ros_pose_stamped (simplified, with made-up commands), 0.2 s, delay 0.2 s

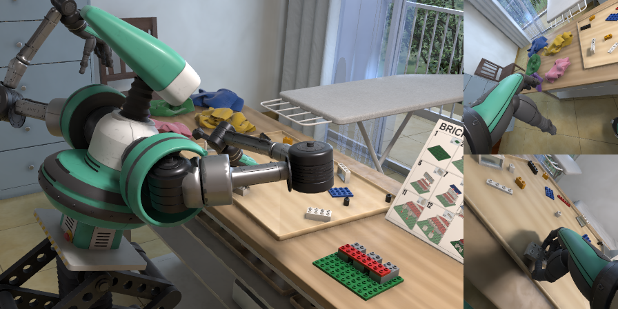R 441 26 14, 1 0 -100, 96 28 1, 15, tips 17 25 108, 17 68 109, 7 43 74, -10 41 66, -21 40 60. L 196 471 289, -2 0 -100, -90 -43 2, 96, tips 15 12 123, 21 -106 124, 4 -106 125, -13 -107 122, -28 -104 102. Base. Camera -385 -1132 719, 52 76 -39, 84 -55 5
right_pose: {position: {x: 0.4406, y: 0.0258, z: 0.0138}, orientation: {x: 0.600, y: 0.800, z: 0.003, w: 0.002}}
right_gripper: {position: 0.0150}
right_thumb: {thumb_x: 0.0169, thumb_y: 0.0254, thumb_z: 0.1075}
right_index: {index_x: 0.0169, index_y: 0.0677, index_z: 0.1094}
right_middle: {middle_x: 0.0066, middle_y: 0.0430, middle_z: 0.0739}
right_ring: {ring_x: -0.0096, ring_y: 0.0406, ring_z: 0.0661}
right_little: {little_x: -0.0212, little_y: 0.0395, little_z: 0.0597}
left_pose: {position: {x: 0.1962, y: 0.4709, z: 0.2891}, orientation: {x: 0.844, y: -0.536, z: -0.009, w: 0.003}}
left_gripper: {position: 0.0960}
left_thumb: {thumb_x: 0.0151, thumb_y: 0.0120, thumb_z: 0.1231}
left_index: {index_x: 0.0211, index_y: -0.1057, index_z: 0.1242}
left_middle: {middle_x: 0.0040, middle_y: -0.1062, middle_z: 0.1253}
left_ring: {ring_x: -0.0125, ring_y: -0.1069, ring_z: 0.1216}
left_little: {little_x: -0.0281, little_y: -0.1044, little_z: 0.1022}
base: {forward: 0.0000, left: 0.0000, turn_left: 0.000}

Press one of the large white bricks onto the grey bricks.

right_pose: {position: {x: 0.4406, y: 0.0257, z: 0.0132}, orientation: {x: 0.600, y: 0.800, z: 0.003, w: 0.002}}
right_gripper: {position: 0.0011}
right_thumb: {thumb_x: 0.0169, thumb_y: 0.0271, thumb_z: 0.1051}
right_index: {index_x: 0.0179, index_y: 0.0619, index_z: 0.1054}
right_middle: {middle_x: 0.0066, middle_y: 0.0430, middle_z: 0.0709}
right_ring: {ring_x: -0.0096, ring_y: 0.0406, ring_z: 0.0631}
right_little: {little_x: -0.0212, little_y: 0.0395, little_z: 0.0567}
left_pose: {position: {x: 0.1961, y: 0.4708, z: 0.2891}, orientation: {x: 0.844, y: -0.536, z: -0.009, w: 0.003}}
